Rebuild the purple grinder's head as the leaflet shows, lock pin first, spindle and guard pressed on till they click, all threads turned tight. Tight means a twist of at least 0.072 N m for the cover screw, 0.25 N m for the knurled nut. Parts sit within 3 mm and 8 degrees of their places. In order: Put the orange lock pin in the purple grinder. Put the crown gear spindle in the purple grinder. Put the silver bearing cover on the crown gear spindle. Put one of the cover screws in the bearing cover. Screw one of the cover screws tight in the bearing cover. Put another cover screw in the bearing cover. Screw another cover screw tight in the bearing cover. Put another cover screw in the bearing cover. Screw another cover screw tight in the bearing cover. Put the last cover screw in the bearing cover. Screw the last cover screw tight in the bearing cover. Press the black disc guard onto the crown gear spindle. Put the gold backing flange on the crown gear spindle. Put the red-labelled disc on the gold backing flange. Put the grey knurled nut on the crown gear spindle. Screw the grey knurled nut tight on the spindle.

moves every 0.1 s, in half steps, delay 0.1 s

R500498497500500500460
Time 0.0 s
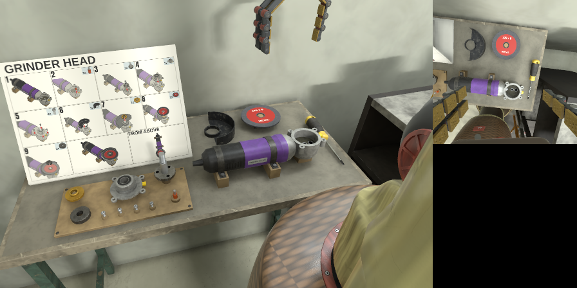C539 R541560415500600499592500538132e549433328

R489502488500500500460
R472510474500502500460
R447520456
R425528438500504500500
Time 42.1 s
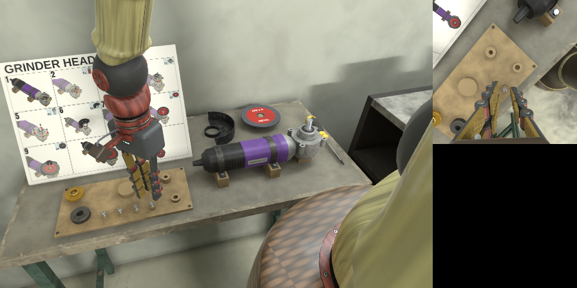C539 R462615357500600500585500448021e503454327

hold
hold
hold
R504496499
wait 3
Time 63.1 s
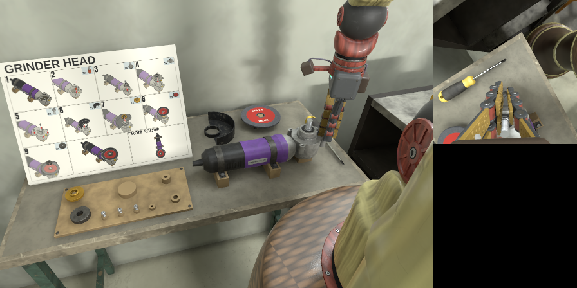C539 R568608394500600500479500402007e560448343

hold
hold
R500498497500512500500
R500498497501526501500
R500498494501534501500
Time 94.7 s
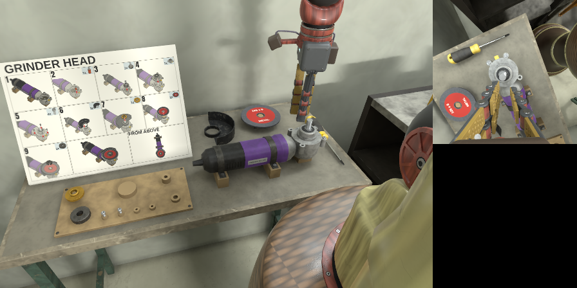C539 R546594397501600501490501401020e551441334

R370510439499460501500
R372508438500460503500
R372508438500460503500
R370508439498460504500
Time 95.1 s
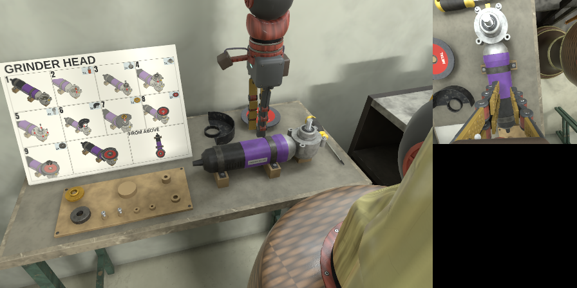C539 R520596386501600501517500401020e540440329

R370510439498462504500
R371510441498462504500
R371510441500460503500
R371510441498460504500
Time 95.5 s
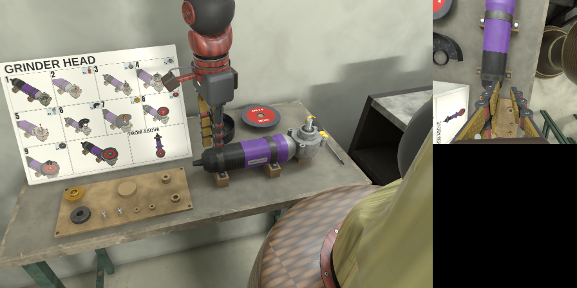C539 R494598374501600501542500409020e529441326

R372510438497460503500
R372510438497462503500
R370512439498462504500
R374518441498462504500
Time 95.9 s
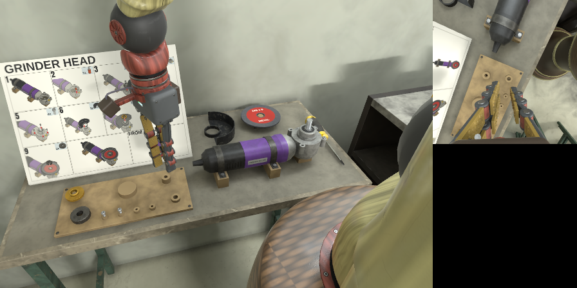C539 R469601363502600500565499424020e515445324

R389536449498462504500
R409556458500464503500
R443564473500474503500
R471556486500482503500
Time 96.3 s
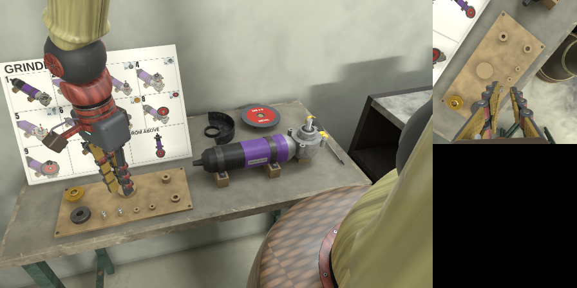C539 R447609354501600501582499442020e500452322

R493532495
hold
R504498499
hold
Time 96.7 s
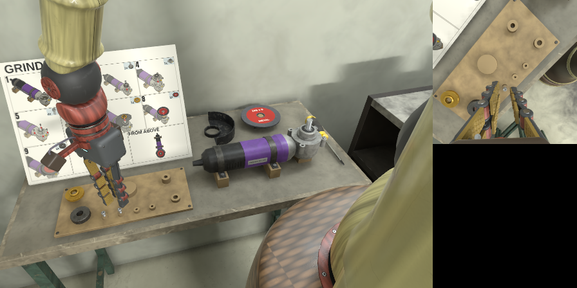C539 R445615353500600500585500447020e495457324

hold
R500498500
hold
R503498503
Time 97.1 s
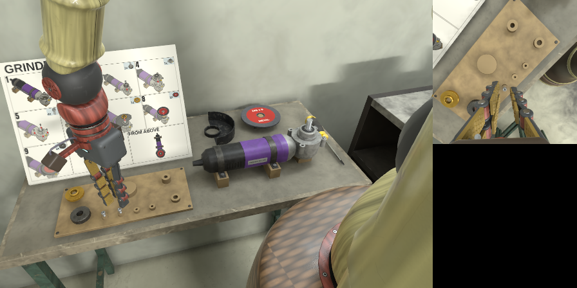C539 R445615353500600500585500447020e494457324

hold
hold
hold
R501512499
R501526499
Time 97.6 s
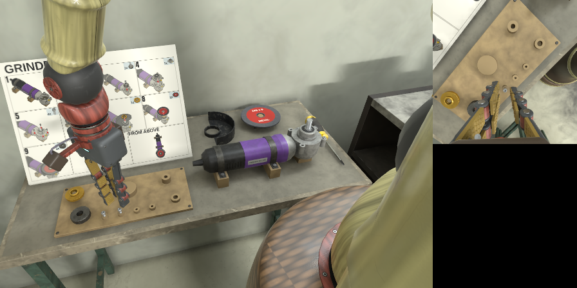C539 R445616353500600500585500447020e494458324

R504534499
R503526500
R504514499499500501500
R501502499
